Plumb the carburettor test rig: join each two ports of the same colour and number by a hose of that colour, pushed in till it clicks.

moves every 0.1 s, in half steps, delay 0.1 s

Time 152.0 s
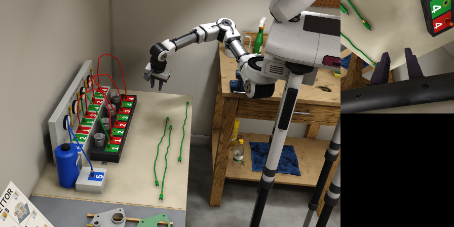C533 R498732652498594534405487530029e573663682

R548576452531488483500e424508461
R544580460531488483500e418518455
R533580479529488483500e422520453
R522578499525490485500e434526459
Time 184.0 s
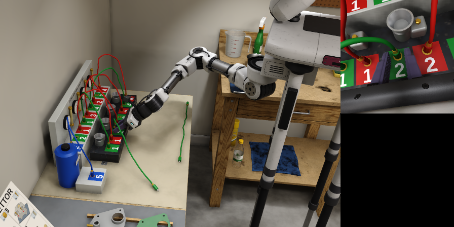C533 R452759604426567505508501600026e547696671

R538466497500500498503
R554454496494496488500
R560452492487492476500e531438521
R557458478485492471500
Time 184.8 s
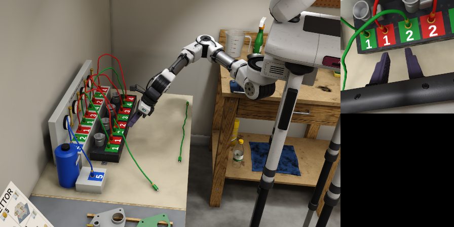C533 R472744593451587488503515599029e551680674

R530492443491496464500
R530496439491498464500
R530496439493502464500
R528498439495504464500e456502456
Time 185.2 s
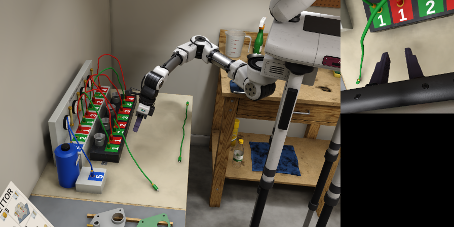C533 R477743582473594482506520598029e545680668

R526500439495506466500e456504452
R526502439495510466500e456510448
R526504437497512466500e458510446
R524504437497514466500
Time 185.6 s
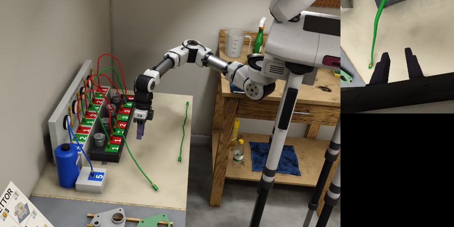C533 R483743567499598479519521596029e533682655

R524506439499516468500
R524508439499518470500
R522510439499520470500
R522512439499522472500
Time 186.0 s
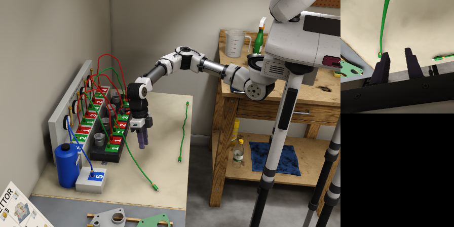C533 R488745553519595476536515592029e525686643

R522514439499524474500e480518459
R522518439497526476500e485518465
R522520441497528478500e487524468
R522526443497528478500e489528472
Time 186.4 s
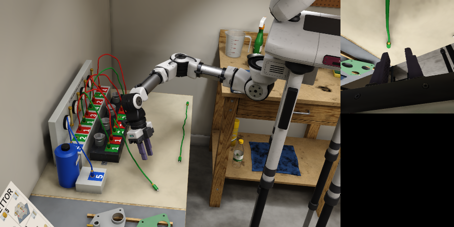C533 R493748540531590470556508583029e521691635

R520532445497530480500
R518542455497530482500
R517546467497528486500
R513546477498520490500
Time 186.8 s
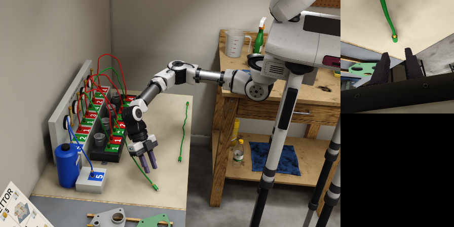C533 R497757530536585461573501568029e520698631

R511538486498510496500
R508522492
R502508498500502500500
hold
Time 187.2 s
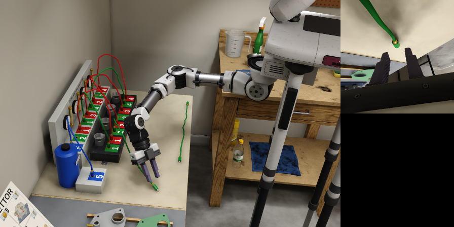C533 R499762528536584458576500565029e520702631

hold
R504518496498500498497e500508498
R510536490496500496500e502524496
R510538488496500496500e502526494
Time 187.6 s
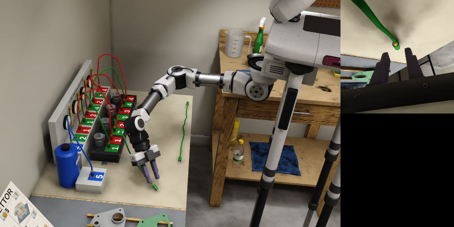C533 R499766527537583457577499564029e520704631

R508530490
R506522494
R504514496
hold
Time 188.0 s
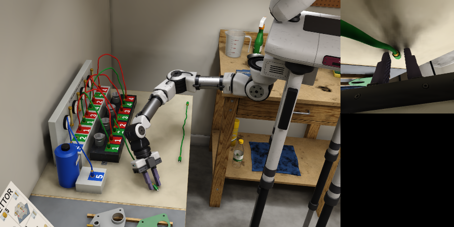C533 R501771525537582456576500564026e520707630

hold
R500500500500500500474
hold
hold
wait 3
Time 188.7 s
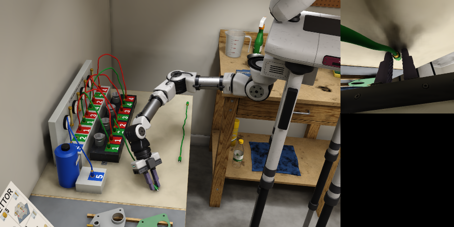C533 R501772525537582456576500564013e520707629

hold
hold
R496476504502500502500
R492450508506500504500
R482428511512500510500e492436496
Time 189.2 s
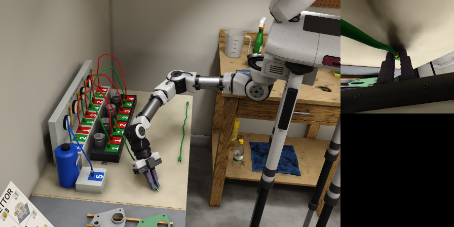C533 R500768526536583457577500564012e520704630

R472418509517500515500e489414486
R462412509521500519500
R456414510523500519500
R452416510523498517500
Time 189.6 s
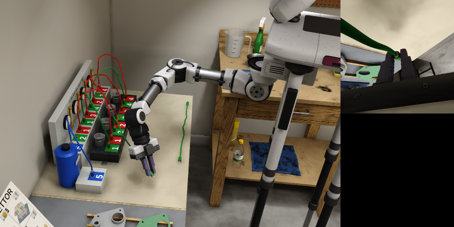C533 R493750528526591469577500564013e518686626

R448420510521500517500e501430462
R446420510521500519500e504428460
R444422510521500519500e506434456
R442424512521500519500e506444452
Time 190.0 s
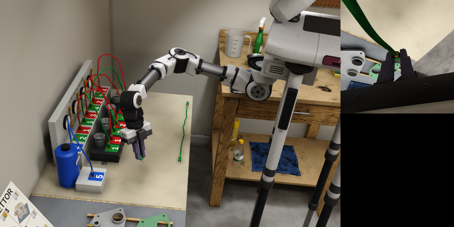C533 R483735530515597482577499564012e519674619

R441428514523500519500e510450452
R437430516523500519500e510456448
R435432517521500519500e510462446
R431436521521500519500e510468446
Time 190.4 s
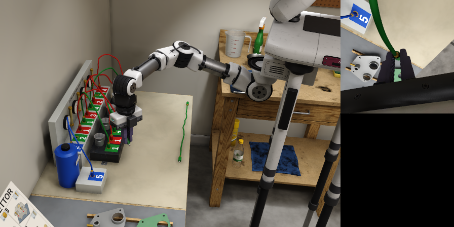C533 R470719533502600499577499564012e520663609

R427442525521498519500e510476444
R421452529523498519500e508490442
R419464535523500519500e506498442
R418484543521500519500e500508452
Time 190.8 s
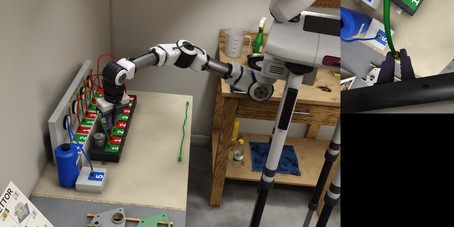C533 R452705540487598517576499565012e523658593

R420506549521500519500e497518464
R428534553523500519500e493526484
R438554552523500521500e490524504
R446566552523500521500e491526516
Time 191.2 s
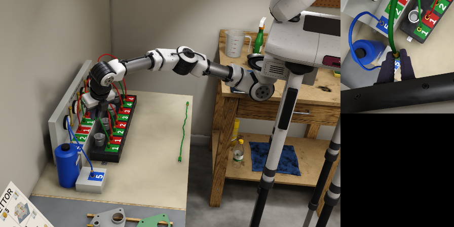C533 R437707551474591533577499564012e521663589

R454572552521500519500e489528518
R456574550521498517500e489532514
R456574552521498517500e488534510
R456572550517500515500
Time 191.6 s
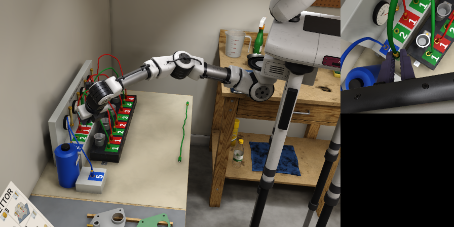C533 R426723562462580546576499565012e519670592

R458570550512500512500
R458568548506500508500
R462564546
R469550535
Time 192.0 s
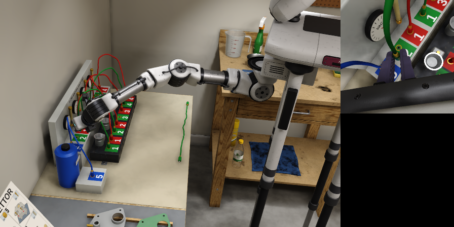C533 R419736572457573552577499564012e517678592

R479534523
R490518510
hold
hold
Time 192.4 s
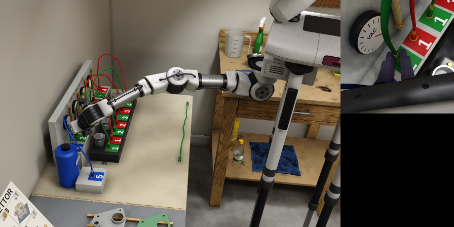C533 R414744577456573552576499565012e516685592

hold
hold
R498506500502500502500
R498514500502500504500
R498520500
